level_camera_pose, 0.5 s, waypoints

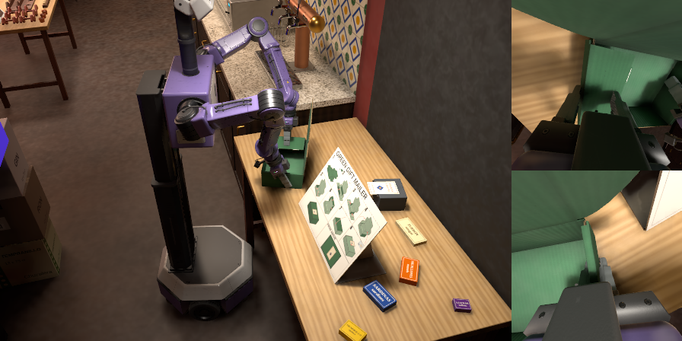R 107 1253 1475, 44 90 -6, -14 0 -99, 14. L 116 1197 1717, -2 98 -21, -13 -21 -97, 56. Base. Camera 1279, -2 62 78, 100 3 0
R527813619544590494486500401014 L529799679498598479487479403056 B500500500

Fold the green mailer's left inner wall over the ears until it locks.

R527814619545589494486500401012 L533805680528596496486500401042
